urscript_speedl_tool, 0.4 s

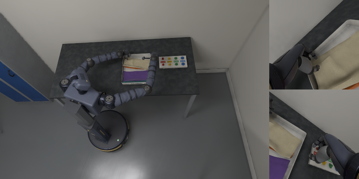R 47 1581 1162, 1 99 11, 11 -11 99, 15, tips 15 26 124, 15 67 125, 6 44 74, -10 40 66, -21 39 60. L -234 1679 1288, 10 99 0, -26 3 -97, 13, tips 15 -22 125, 21 -58 125, 7 -43 75, -10 -40 66, -21 -39 59. Base. Camera 1734, -8 88 46, 100 9 0

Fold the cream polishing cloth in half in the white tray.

speedl(in_tool([0.000, 0.000, 0.000, 0.00, 0.00, 0.00]), a=5) # right
rq_move(217) # right
set_thumb([0.000, 0.000, 0.000]) # right
set_index([0.000, 0.000, 0.000]) # right
set_middle([0.000, 0.000, 0.000]) # right
set_ring([0.000, 0.000, 0.000]) # right
set_little([0.000, 0.000, 0.000]) # right
speedl(in_tool([0.004, -0.025, 0.033, 0.03, 0.13, 0.17]), a=5) # left
rq_move(220) # left
set_thumb([0.000, 0.000, 0.000]) # left
set_index([0.000, 0.000, 0.000]) # left
set_middle([0.000, 0.000, 0.000]) # left
set_ring([0.000, 0.000, 0.000]) # left
set_little([0.000, 0.000, 0.000]) # left
set_base([0.000, 0.000, 0.000])
